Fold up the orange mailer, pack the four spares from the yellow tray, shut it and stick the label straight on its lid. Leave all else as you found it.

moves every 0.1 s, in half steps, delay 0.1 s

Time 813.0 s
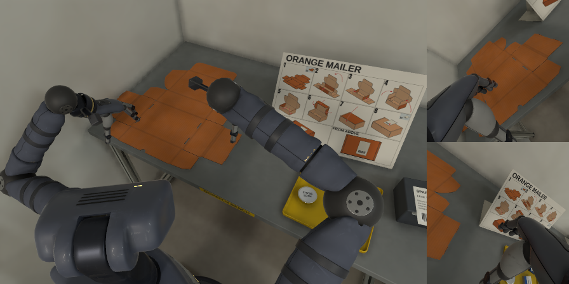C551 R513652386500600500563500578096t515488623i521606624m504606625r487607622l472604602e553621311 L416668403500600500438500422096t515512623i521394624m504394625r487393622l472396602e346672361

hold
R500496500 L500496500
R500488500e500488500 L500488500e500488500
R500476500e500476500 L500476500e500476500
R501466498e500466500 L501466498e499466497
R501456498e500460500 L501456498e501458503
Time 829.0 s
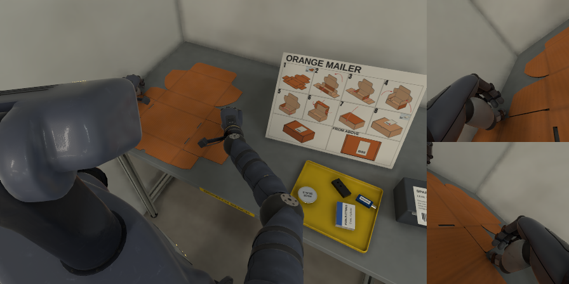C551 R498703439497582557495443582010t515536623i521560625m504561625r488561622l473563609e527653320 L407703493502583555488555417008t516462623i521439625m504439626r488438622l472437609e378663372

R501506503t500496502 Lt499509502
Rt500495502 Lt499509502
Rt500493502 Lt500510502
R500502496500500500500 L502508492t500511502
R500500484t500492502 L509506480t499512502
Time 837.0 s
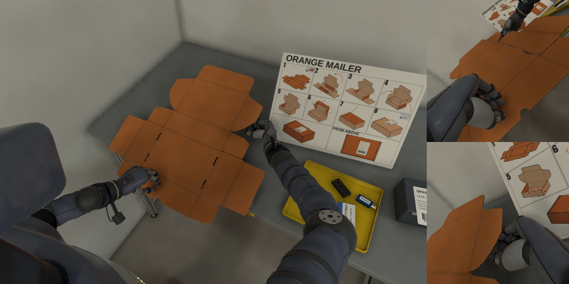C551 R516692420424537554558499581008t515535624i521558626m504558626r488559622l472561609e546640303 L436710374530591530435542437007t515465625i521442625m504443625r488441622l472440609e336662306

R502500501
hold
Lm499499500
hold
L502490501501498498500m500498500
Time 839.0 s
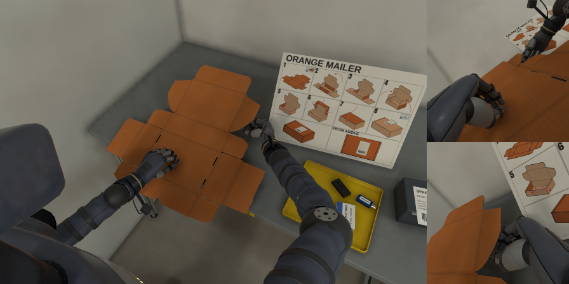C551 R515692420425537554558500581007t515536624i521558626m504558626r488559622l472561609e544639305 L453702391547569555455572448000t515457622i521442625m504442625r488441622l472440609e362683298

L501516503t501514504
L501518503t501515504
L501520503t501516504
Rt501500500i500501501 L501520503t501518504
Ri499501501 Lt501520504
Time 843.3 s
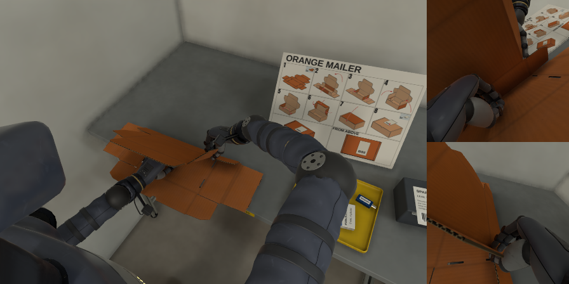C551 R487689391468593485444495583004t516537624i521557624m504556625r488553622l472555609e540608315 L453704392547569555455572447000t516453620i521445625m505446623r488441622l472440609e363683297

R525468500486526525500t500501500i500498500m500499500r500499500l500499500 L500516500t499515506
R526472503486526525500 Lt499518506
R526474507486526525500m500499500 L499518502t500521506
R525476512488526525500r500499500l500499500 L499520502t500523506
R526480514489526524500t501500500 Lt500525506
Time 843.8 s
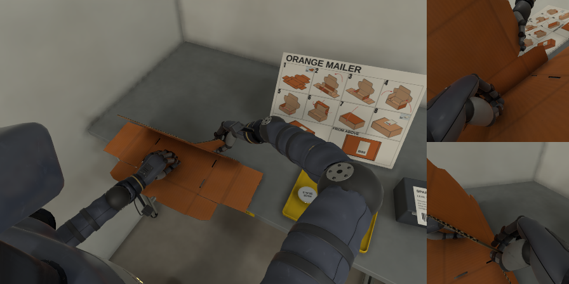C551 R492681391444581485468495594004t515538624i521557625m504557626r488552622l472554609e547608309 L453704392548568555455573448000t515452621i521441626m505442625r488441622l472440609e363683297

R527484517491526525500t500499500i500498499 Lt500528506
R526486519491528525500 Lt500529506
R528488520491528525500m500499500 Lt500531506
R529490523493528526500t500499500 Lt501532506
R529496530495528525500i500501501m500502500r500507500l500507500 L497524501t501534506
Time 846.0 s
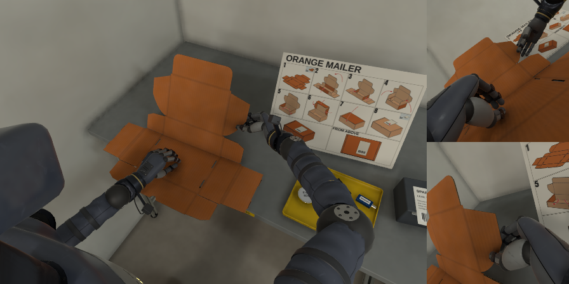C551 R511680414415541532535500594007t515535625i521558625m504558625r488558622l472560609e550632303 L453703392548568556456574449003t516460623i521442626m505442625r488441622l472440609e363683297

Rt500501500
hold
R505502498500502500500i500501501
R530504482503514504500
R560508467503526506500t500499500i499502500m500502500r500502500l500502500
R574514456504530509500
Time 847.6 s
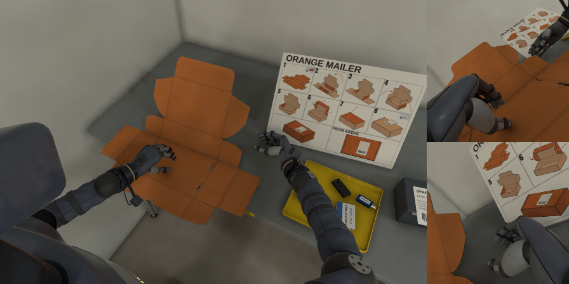C551 R526694405418526551553500585032t514524624i521570625m504570625r488571622l473573609e553652287 L450698392546577544443563447026t516482627i521442626m505442625r488441622l473439609e347672314

L493492508493530521500t500493498i500497500m500497500r500497500l500497500
L499498511493530521500m500498500l500498500
L498500512494530519500t500501499i500496500m500497500r500496500l500497500
L495502513496524516500
L495500509497520514500t500501500l500498500e509434555
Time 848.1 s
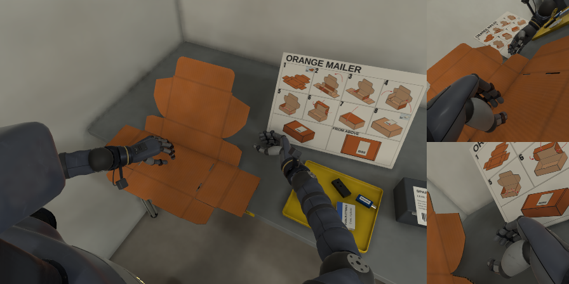C551 R526693405418526551553500585032t514523624i521571625m504571625r488571622l473573609e553652287 L448697393539588526420547462017t515469624i521438626m504438625r488437622l472435609e338643345

R499500497 L497500505496518511500e512442548
L499500506497518510500t500502500i500498500m500498500r500498500l500498500
L498500508497516510500e517448539
L498500508497514510500e518456533
L499502506497514510500e519464528
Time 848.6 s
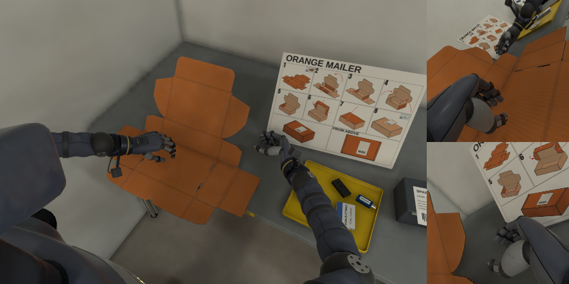C551 R526693405418526551553500585032t514523624i521571625m504571625r488571622l473573609e553652287 L447697396533593518410537475022t515472624i521435626m504435625r488434622l472432609e342628357

L498500508498518512500t500502500i500498500m500498500r500498500l500498500e519474524
L500500509496524516500e517490519
L501500510494528519500t500503500i500497500m500496500r500497500l500496500e522502519
L502500513494532519500e527508522
L499500513494532519500t500504500i500497500m500497500r500497500l500496500e529506523
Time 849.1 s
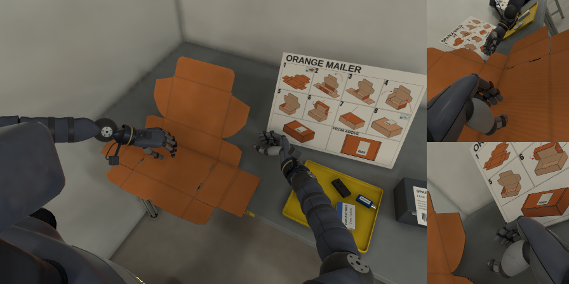C551 R526693405418526551553500585032t514523624i521571625m504571625r488571622l473573609e553652287 L446698398523597510403524491027t515474624i521432626m504432625r488431622l472430609e347623363

L500500512494530519500m500498500
L500500512495530518500t501504500i500497500m500497500r500497500l500497500
L500504512497530519500
L500514512497528519500t500503500i500497500m500497500r500497500l500498500
L500530509496524516500
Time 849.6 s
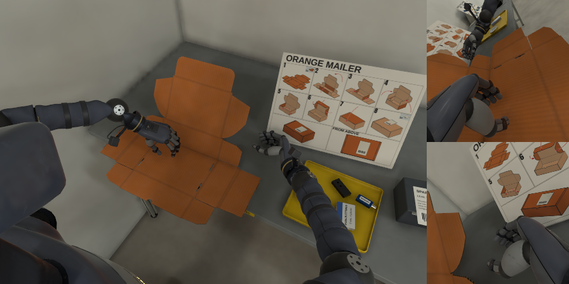C551 R526694405418526551553500585032t514523624i521571625m504571625r488571622l473573609e553652287 L445698401507600501402507518036t515479624i521428626m504428625r488427622l472425609e356625370

L499540506496516511500
L499540502
L498532499
L496530500501500503500
Lt500499501
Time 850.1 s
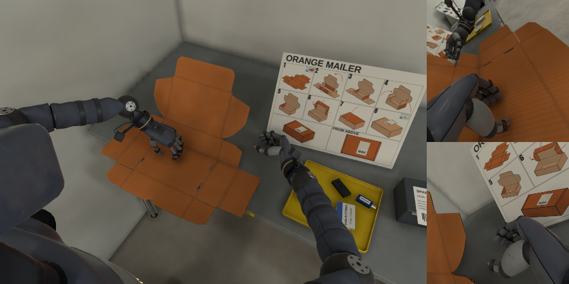C551 R526693405418526551553500585032t514523624i521571625m504571625r488571622l473573609e553652287 L446703402500600498405500530039t515481624i521428625m504427625r487425622l472424609e363628373

hold
Lt500498501i500497501m500497501
hold
Lt500498500
R502504508 Li500497500
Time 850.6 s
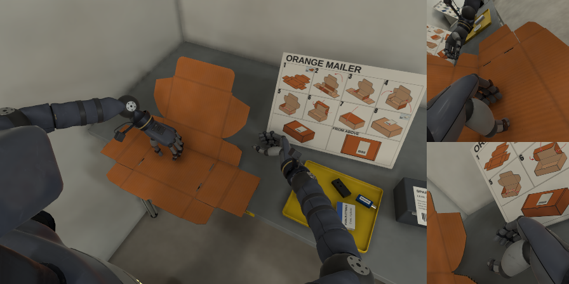C551 R526693405418526551553500585032t514523624i521571625m504571625r488571622l473573609e553652287 L446703402499600499405499530039t515481625i521427625m504427625r487425622l472424609e363628373

R503504511 L494532499i500496500m500497501
R502504508 Lt500498500
Li499496501
Lm500497502
R499504506498500499500t501497500i500503500m500503500r500504500l500503500
R490506510492496489500t501496500i500504500m500504500l500504500
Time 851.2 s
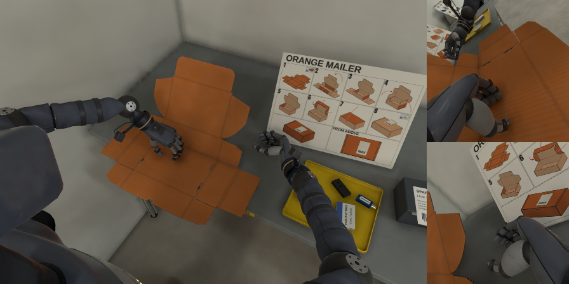C551 R526693405418526551553500585032t514523624i521571625m504571625r488571622l473573609e552652288 L445703402499600499405499530039t515481624i521427625m504427625r487425622l472424609e363628373

R477508517487490479500i500503500m500503500l500503500
R461508522487490477500t500496500i500503500m500503500r500503500l500503500
R450508520490492481500
R445506504495496493500i500502500m500502500l500502500 Lt500498500m501496502
R446502486502498508500 Li499495501
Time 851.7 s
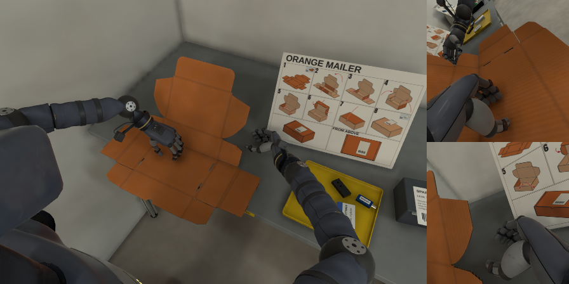C551 R519695408420541543547499588042t515518624i521575625m504575625r488576622l473578609e552645294 L445703402499600499405500530039t515480624i521427625m504427625r487425622l472424609e363628373

R453502465507500516500
R455500457508500518500
R451500464507500516500 Lm500496502
R443500480507500513500
R437502502504500509500
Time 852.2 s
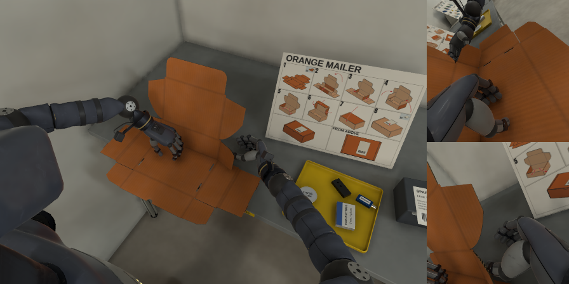C551 R505694399416530545547500588043t515518624i521576625m504576625r488577622l473579609e552655284 L445703402499600499405500530039t515480624i521426625m504426625r487425622l472424609e363628373

R435502523t500498501
R437502536t500498501
R439506540 Lm500495502
R442506539t501499500
R446504536t501500500m500497500r500496500l500497500
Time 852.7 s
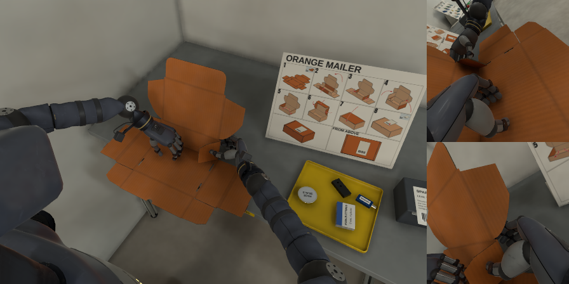C551 R489693403415526545547500588045t514517625i521576625m504576625r488577622l473579609e543662288 L445703402500600499405500530039t515480624i521426625m504426625r487425622l472424609e363628373

R462502527t501502500m500495500r500495500l500496500
R487502516500500500500t500501500m500492500r500495500l500493500 Li500495501
R495502509t500507499i500497500m500500499r500497500l500496500
R498502508t501521496i499490499m500498499r500498500
R500502509t503533490i499483496m500496498 Lt499498501m500495503
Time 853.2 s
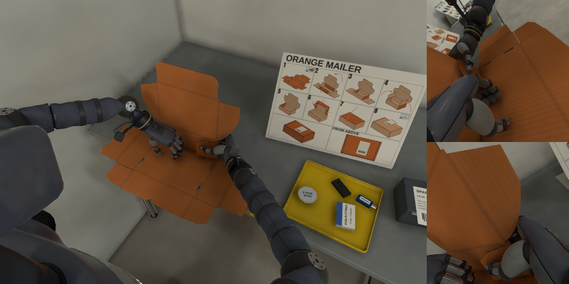C551 R482694408415525545547500588039t515518624i521575625m504571625r488571622l473572609e536663293 L445703402500600499405500530039t515480624i521426625m504426625r487425622l472424609e363628373

R500500509t504532489i499483496m501493498
Rt503530488i500487496m501492498r500499500l500499500
Rt502525490i500490498m500491499r500493500l500493500 Lm501494502
R500500500t501518493r500492500l500492500 Lt498498499
R498500492t500513495i500492498m500497500r500494500l500494500 Li501496500
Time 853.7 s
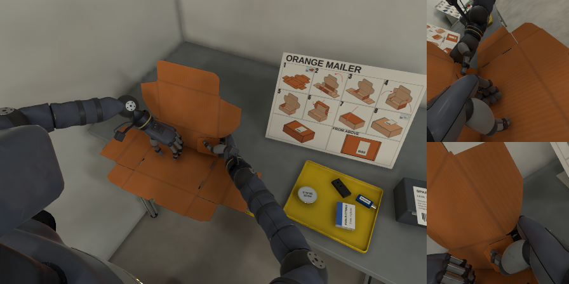C551 R481694408414525545547501588007t517539620i520560623m504562622r488569622l472571609e536663293 L446703403499600499405500530039t516480625i520425626m504427626r487425622l472424609e363628373

R499500486t500504498i500497498m500502500r500502500l500502500 Lt498499499
R501502482t500501500i500497499l500504500
R510504478t501499500i500498499m500503500r500505500l500505500 Li501497501
R523504474t501500500m500501500 Li501498501
R540504469t500499500i500499499m500502500r500503500l500503500
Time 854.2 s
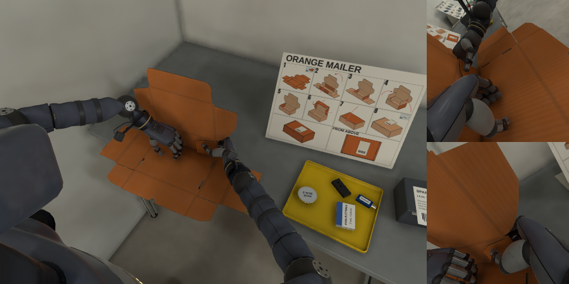C551 R481693404415526545547500588007t517539621i520562623m504562623r488567622l472569609e538665288 L445703403500600499404500530040t516480624i521425625m504426625r487425622l472424609e363628373

R554504468t500498500i500500499m500502500r500504500l500504500
R561504468t499484502i500511501m501511501r500511500l500510500 Lt497499500i502498500
R561502468t498479502i500515501m501515501r500508500l500508500
R559502464t498483503i500514502m500511502 Li502499500
R554502464501498498500t499493501i500504501m499502501r500499500l500499500
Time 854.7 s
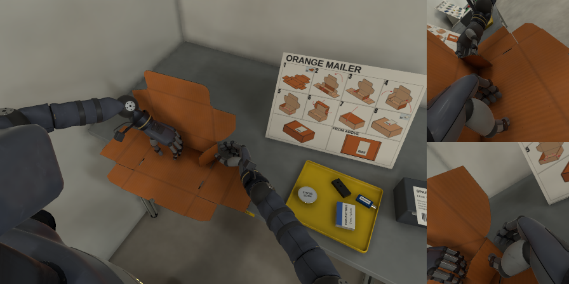C551 R494693394415526545547500588031t516526623i521571624m505573624r488577622l472579609e549663279 L445703403500600499404500529040t515480624i521425625m504426625r487425622l472424609e363628373

R529500464504494489500t499498501m499498501l500499500
R500496463508488477500t500501500r500497500l500498500
R484492464511486472500t500505500m500501500l500498500 Li500500501
R481492464512484470500t500502500i500498500m500498500r500497500
R481494464512484470500t500503500l500498500 Li499500500
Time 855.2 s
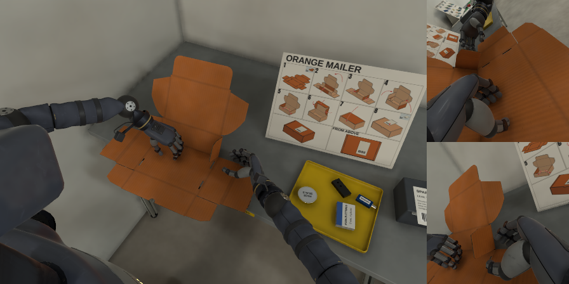C551 R499692383416535541540489591041t515520624i521575625m504575625r488575622l472578609e557659270 L446703403500600499404500529040t515481624i522425625m504426625r487425622l472424609e363628373

R482494463513484468500t500509498i500494499m500496499r500497500l500497500
R482494463512484470500t500499500i500499500m500499500 Li500501500m501494502
R482492463512484470500t500506499i500496500m500498500r500497500l500496500
R479494463512486470500t500498502i501500501l500498500
R480494462512486470500t500503500i500498500m500499500r500497500l500497500 Lm501493502
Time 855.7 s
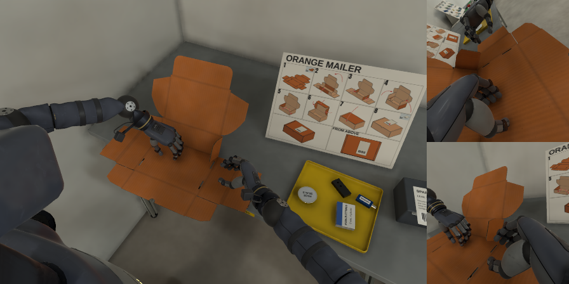C551 R494691372424554535521469593033t515524623i520572625m504573625r488571622l472574609e563654265 L446703403500600499404500530040t515481624i521425625m504426625r487425622l472424609e363628373

R476496461515486469500t501512497i500493498m500496499
R473496462516488470500t499500500i500499500m500499500e512488486
R466502458518490471500t500503500i500498500m500499500 Lt498498501
R462504461522494473500t499494502i500501501m500499501 Li500502500
R456508460524496477500t500501500m500499500 Lm500494502
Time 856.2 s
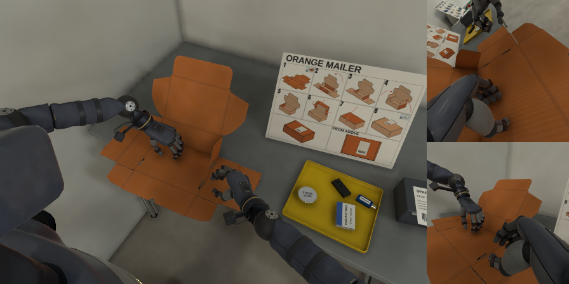C551 R488690360438569537500453588024t515529623i521568625m504570625r488568622l472571609e566651261 L446703403500600499404500530040t515481624i521425626m504426625r487425622l472424609e363628373

R454510459526498478500t500496500m500498500 Lt498498500
R453510461527498476500t500497500
R452510462527498476500
R452512462528500479500e458550456 Li500503500
R451512461528500479500e453550453
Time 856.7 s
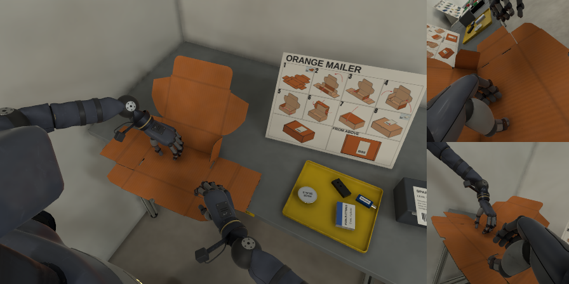C551 R475692348454570554484433573026t515526624i521567625m504568625r488568622l472571609e556666248 L446703403499600499405500530040t515480625i521425626m504426625r487425622l472424609e363628373

R441518465528500479500e439558453
R431526476527502480500e421564457
R420540497521506487500e401568473 Lt499498499
R415548517515510494500e390566492
R421548527507510499500
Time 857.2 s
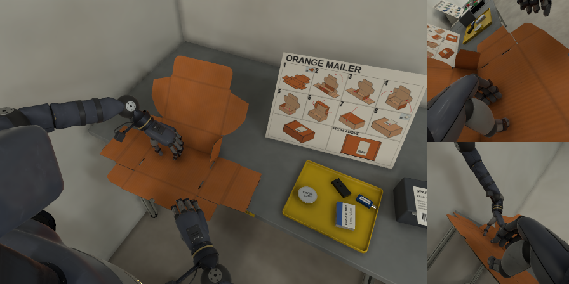C551 R460697342466563569474423558027t515526624i521567625m504568625r488568622l472571609e540679240 L446703403499600499405500530040t514481625i521426626m504426625r487425622l472424609e363628373

R435540526504508502500 Li501503499
R463524518 Lt499497500
R486510508502502501500 Lm500495502
R500504504 Lt500497500i500500501
Li499498501
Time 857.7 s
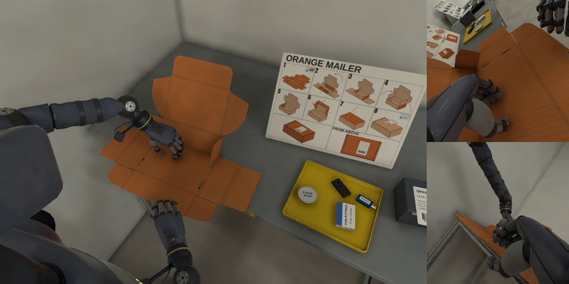C551 R446705347470560574477420555027t515526624i521567625m504568625r488568622l472571609e523688242 L445703403500600499405500530039t514480624i522428625m504425625r487425622l472424609e363628373

hold
R502502508 Li499497500
R506502526500502500500 Li500496500
R510502549502504501500 Li500496501
R510492556504506502500 Lm500496503
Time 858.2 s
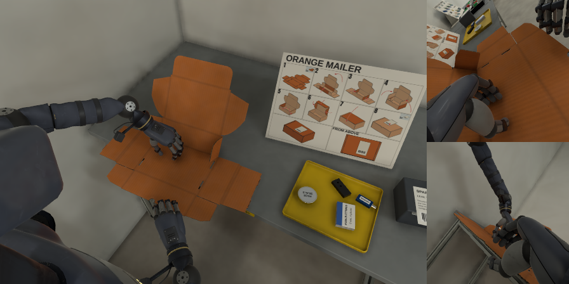C551 R447705348471559575478420555027t515526624i521567625m504568625r488568622l472571609e523688243 L445703403500600499405500530039t514480624i521428625m504425625r487425622l472424609e363628373

R511480554504506502500 Li500497501
R511462543497506501500e490502522 Lt501497501m500496503
R510446531490508497500t500502500e509494530 Li500496501
R511440534485508494500t499505500e530482558 Lm500497503
R513446543481508494500e541472584 Lm500497502
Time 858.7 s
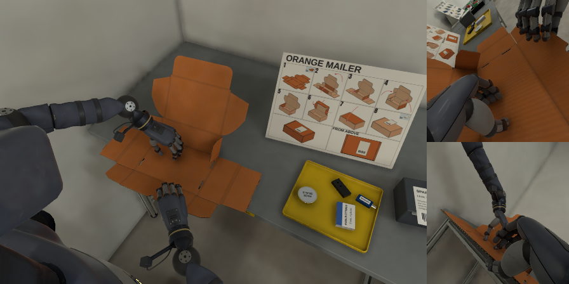C551 R449697359475560576481420557032t517520625i521567625m504568625r488568622l472571609e521688250 L445703403500600499405500530039t514480625i521426626m504425626r487425622l472424609e363628373

R518454551479508493500t497510499 Li500497500
R522464560477508492500t497512498
R525478566479510493500t497513498 Lt502497499
R526490569478510495500t497512498
R527502567480508496500t497512498e506466567 L495532497
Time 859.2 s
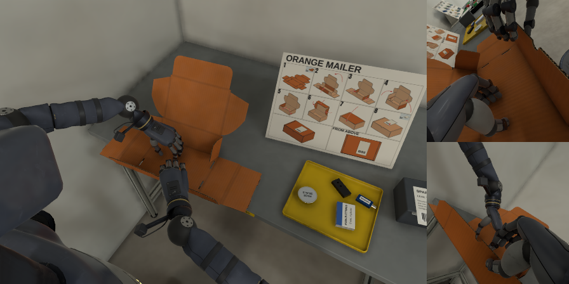C551 R454687371484574565482433572031t516522625i521567625m504568625r488568622l472571609e529680272 L446703403499600499405500530040t514480625i521425626m504426625r487425622l472424609e363628373

R525512562482508495500t497512497e505470557 Lm501497502
R522520551484508496500 Lt502497500i500499500
R519522540488506498500t497507498
R509508512496500498500 Lt502497500
R500490479507494499500t498501500
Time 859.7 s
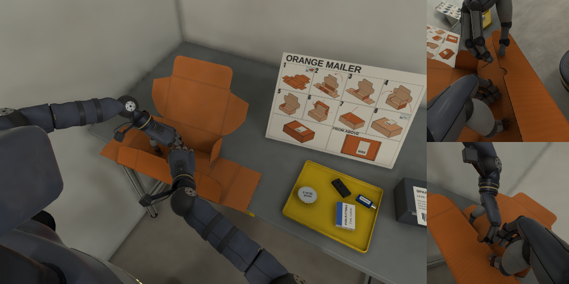C551 R459690383490584554486445583021t515532623i521567625m504568625r488568622l472571609e529674285 L446703403500600499405500530040t515481624i521425625m504426625r487425622l472424609e363628373

R505474453507486499500t498499500 Lm500497502
R520464438502478501500t498496501 Li499500500
R535470432500472500500t499495501e595456464
R542484427500470500500t499495501
R545498422502470501500t500495501 Lt502496500i500501500
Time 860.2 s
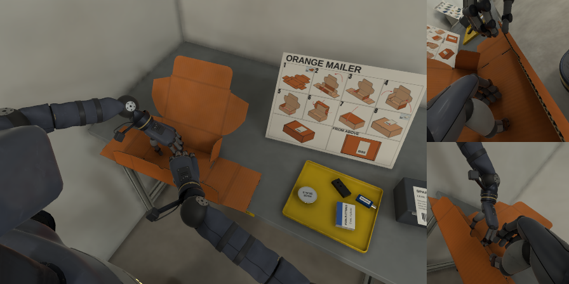C551 R462683370482582555474442577021t513531623i521567625m504568625r488568622l472571609e542670278 L446703403500600499405500530040t515481624i521425625m504426625r487425622l472424609e363628373

R544506419503470504500t501497501
R546512420503470504500t502498500
R549516424503472504500t502497500i500502500m500502500r500502500l500501500
R551530437501482503500t501496500i500503500m500503500r500503500l500502500
R552550451t500498500m500502500r500502500
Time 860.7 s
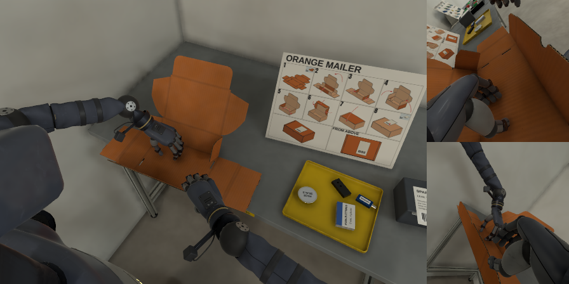C551 R474683348467579551456439566027t515526624i521568625m504568625r488569622l472571609e562658257 L446703403500600499405500530040t515481624i521425625m504426625r487425622l472424609e363628373

R553564463496498498500t500496500i500504500m500504500r500504500l501505500 Lt502495500
R551566469495502497500
R537546482t500497500l500503500 Li500501500m499497502
R517522494i500501500 Li500502501
hold
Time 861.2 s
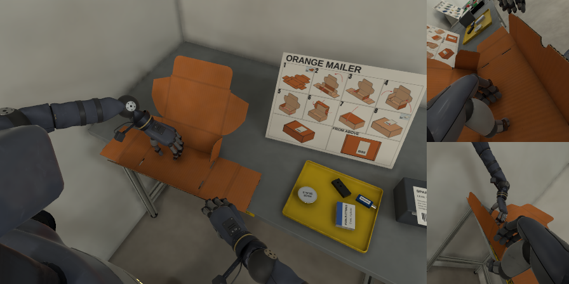C551 R486697337466580549454441566037t515521624i521573625m504573625r488574622l473576609e565655240 L446703403500600499405500530040t515481624i521425625m504426625r487425622l472424609e363628373

hold
R490504522496506498500 Lt503494500i501501500m500496502
R485506540495514497500
R494504556493520496500
R507504566489524494500e486516550
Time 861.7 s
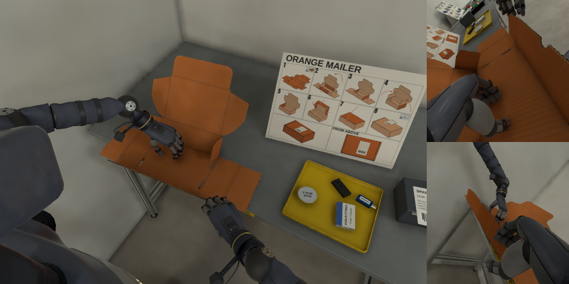C551 R485698342471582549458443570038t515521624i521573625m504573625r488573622l472576609e562660245 L446703403500600499405500530040t515481625i521426626m504426626r487425622l472424609e363628373

R508500568487528495500r500502500 Li501502500
R498500561485530494500 Lt503494499
R483498552485532494500
R469496547487532495500
R451498535490524497500r500499500 Lt502495499
